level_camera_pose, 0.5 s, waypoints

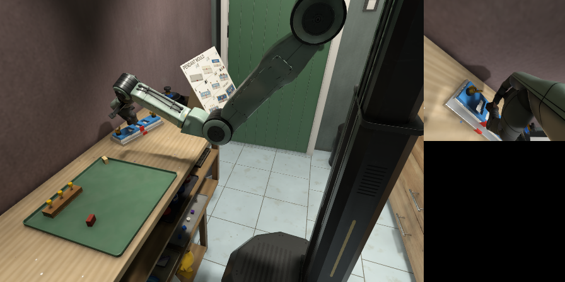R -355 506 967, 19 91 36, -78 -8 62, 2, tips 22 40 128, 25 68 131, 8 54 76, -14 52 67. Base. Camera 585, -1 54 84, 100 2 0
R411627492519591536422492562002t500500500i500500500m500500500r500500500 B500500500

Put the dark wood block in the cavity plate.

R411630492519591536423491563000t501509496i501490495
